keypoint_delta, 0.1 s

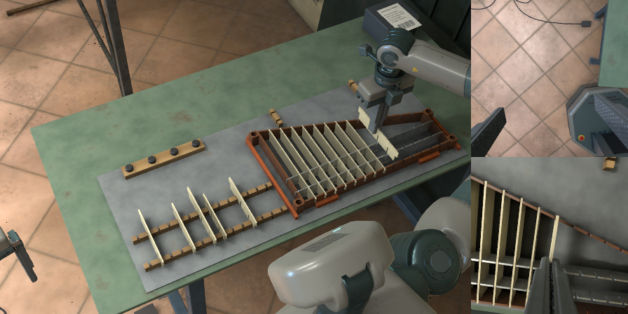R 347 1175 1014, 0 100 0, 90 0 44, 2. L -427 1018 485, 0 100 0, 79 0 62, 128. Base. Camera 1257, 0 79 62, 100 0 0

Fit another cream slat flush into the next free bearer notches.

R501505500505500503497499499 L500500500 B500500500
